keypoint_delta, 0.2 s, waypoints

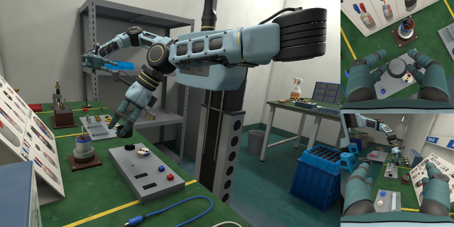R -307 35 878, 53 7 -84, -82 -20 -53, 112, tips 19 -66 131, 19 66 131, -19 66 131, -19 -66 131. L -134 185 528, -51 86 -5, -9 0 100, 41, tips 19 28 131, 19 -28 131, -19 -30 131, -19 29 131. Base. Camera 323, 2 26 96, 100 -6 0

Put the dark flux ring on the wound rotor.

R500499501501501500501500500 L439480520492500483512500477t500500500i500500500m500504499r500496499 B500500500
